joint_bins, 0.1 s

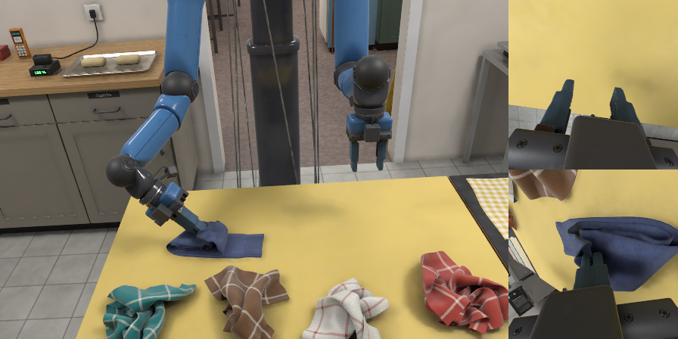R joints 19 19 65 45 -92 -10, 551 -209 849, 13 70 -70, -12 -69 -71, 2. L joints -2 6 114 0 -115 2, 468 200 951, 8 0 -100, -1 -100 0, 50. Torso joints 741. Base. Camera 1391 -22 1547, -84 -4 -54, 0 100 -7

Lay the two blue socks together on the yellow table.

129 128 126 128 128 126 0 128 128 128 128 128 128 135 128 128 128 128
